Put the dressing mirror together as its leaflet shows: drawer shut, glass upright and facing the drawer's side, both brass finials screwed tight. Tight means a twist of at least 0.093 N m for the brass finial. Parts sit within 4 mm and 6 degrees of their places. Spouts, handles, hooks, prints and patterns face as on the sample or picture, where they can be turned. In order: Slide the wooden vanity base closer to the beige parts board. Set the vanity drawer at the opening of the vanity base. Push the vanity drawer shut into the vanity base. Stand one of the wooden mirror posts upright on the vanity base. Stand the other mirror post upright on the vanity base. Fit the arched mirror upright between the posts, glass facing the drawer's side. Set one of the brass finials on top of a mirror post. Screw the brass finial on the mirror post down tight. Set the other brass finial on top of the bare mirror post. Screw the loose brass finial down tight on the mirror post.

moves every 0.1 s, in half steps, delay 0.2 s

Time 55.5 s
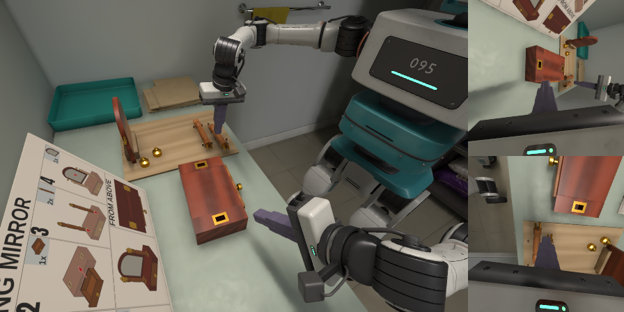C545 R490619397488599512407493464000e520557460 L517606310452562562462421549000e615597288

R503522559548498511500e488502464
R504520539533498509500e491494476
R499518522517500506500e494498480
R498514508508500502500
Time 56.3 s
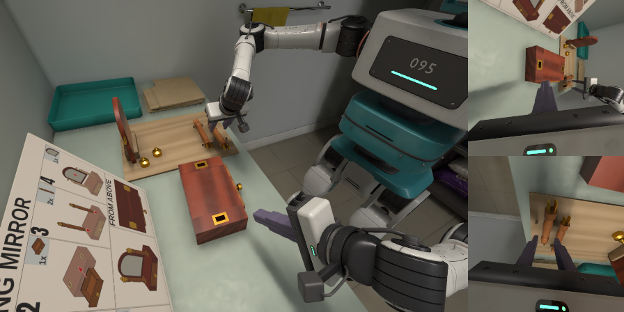C545 R490626412479584550408500461042e517558451 L517606310451562562462421549000e615596288

R498524508
R497534512
R495538511
R496534509
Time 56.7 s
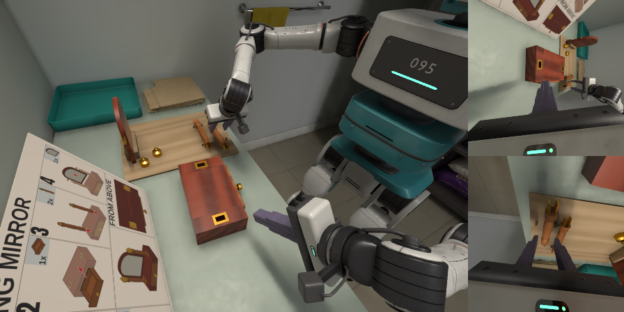C545 R490630414479584550408500461042e518560452 L517606310452562562462421549000e615596288

R497526507
R498514504
hold
hold
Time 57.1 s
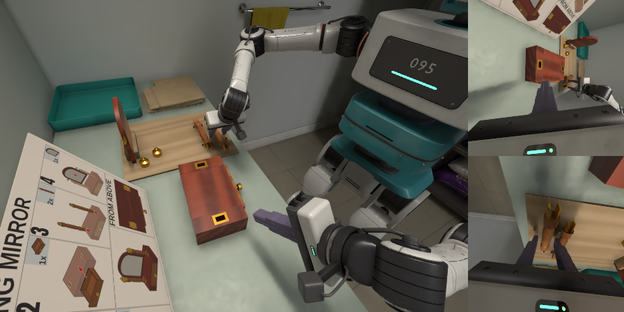C545 R489637416479584550408500461042e519562453 L517606310452562562462421549000e615596288

R500500500500500500460
R500500500500500500460
R500500500500500500460
hold
R500500500500500500462
hold
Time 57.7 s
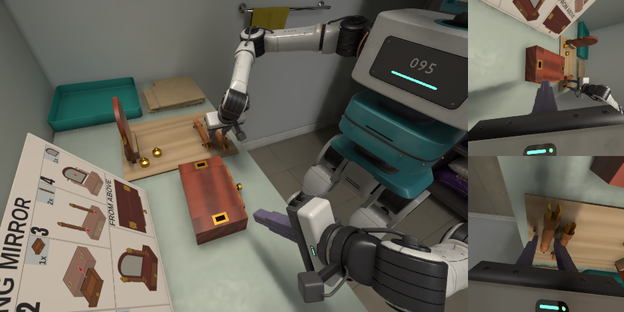C545 R489637416479584550408500461027e519562453 L517606310452562562462421549000e615596288

hold
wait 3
R502484496498500499500
R502468490495500497500
R509452467485502495500
